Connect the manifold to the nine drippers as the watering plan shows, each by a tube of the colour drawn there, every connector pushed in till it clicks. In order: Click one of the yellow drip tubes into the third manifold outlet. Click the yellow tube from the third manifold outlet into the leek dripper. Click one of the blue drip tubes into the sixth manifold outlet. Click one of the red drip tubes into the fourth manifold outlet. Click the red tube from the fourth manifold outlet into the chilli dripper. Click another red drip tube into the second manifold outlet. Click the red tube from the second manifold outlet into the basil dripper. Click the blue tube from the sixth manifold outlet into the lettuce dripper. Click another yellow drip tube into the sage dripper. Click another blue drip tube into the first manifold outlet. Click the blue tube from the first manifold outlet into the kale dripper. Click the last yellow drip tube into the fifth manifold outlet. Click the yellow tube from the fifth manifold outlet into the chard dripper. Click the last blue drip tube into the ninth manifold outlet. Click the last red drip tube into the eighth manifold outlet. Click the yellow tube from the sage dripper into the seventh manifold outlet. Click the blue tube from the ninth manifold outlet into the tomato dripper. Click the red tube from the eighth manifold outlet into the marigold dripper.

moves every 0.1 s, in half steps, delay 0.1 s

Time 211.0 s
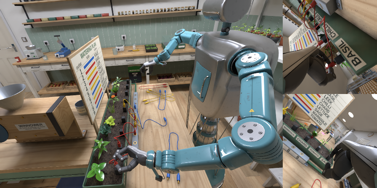C533 R499620512464593499407464497012t517528606i518566608m506544574e583558566 L463628323410506456544507411005t517467606i518440608m507455563e570579308

Lt500502499i500499499
L502496498t500503500i499495500m500501504
L502492498m500500506
L502486498t501500501i500497500m500500506
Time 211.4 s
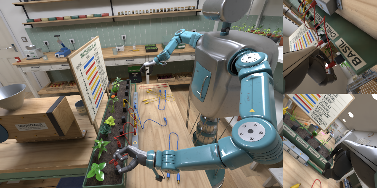C533 R499620512464593499407464497012t517528606i518566608m506544574e583558566 L463628323410506456544507411008t517470605i518437608m507455565e571579307

L504484500m500500506
L502488500m500501505
hold
hold
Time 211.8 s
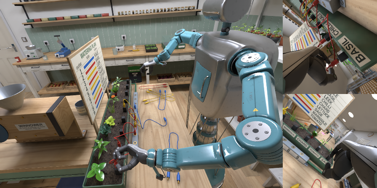C533 R499620512464593499407464497012t517528606i518566608m506544574e583558566 L463625323410506456544507411009t517470606i518436608m507456573e572577306

Lm499500501
Lt500499500i500502500
L502502500i500502499
Lt501494498i501506498m500500498
L502502500t500497500i500503500m500500501
Lt500497501i500504501m500500501
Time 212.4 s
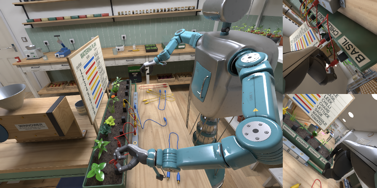C533 R499620512464593499407464497012t517528606i518566608m506544574e583558566 L464625323410506456544507411003t518466605i518439607m506456573e572577306

Li500504501
Lt500498500i501505500
Lt500498500i501505500
Lt500497500i501505500
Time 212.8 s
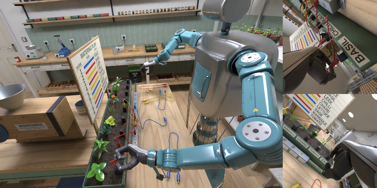C533 R499620512464593499407464497012t517528606i518566608m506544574e583558566 L464625323410506456544507411000t518464607i519443608m506456574e572578306

Lt500498498i500503498
Lt501492494i501508494m500500497
Lt502486490i503513490
Lt502485490i503514490m500500497
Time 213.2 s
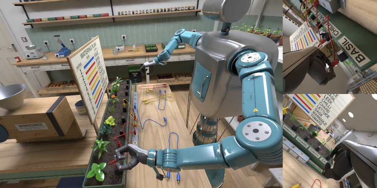C533 R499620512464593499407464497012t517528606i518566608m506544574e583558566 L464625323410506456544507411000t517463606i519446607m506456572e572577306

Lt502484490i503515490m500500497
Lt503484491m500500497
Lm500500497
Li503516490m500500497
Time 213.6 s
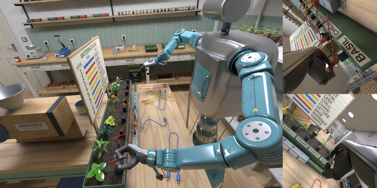C533 R499620512464593499407464497012t517528606i518566608m506544574e583558566 L464625323410505456544507411000t517462605i519446607m506456569e572577306

Lt503483489i504517488m500500497
L502508502t503482488i504518487m500500497
L502514502t503481488i504518487m500500497
L502520504m500499498
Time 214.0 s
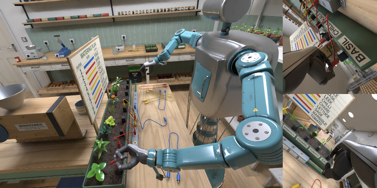C533 R499619512464593499407464497012t517528606i518566608m506544574e583558566 L464625323410505456545507411000t517462605i519447608m506456565e572578306

L502526504
L504530504i504520486m500499499
L506534502
L506538502
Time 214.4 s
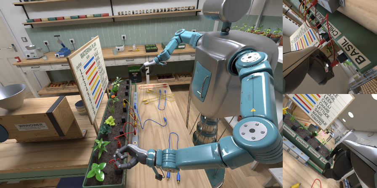C533 R499620512464593499407464497012t517528606i518566608m506544574e583558566 L463626324410504456545508411000t515461606i519446609m506455563e571579307

L508542502t506481487i505521484
L508542502
L508542500
hold
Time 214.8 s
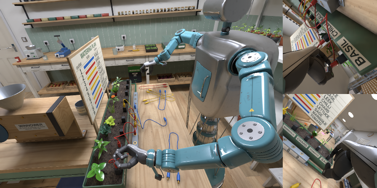C533 R499620512464593499407464497012t517528606i518566608m506544574e583558566 L463626324411503455545509411000t513461606i519446609m506455563e570580308

L508540500498502492500
L508532498
L506522498
L504512496
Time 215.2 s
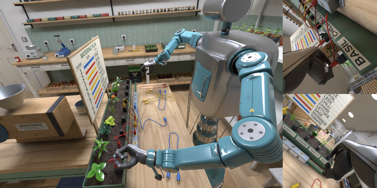C533 R499620512464593499407464497012t517528606i518566608m506544574e583558566 L463626324410504456544508411000t514460606i519446609m506455563e570579308

L504504496
L504502498
hold
L502504500
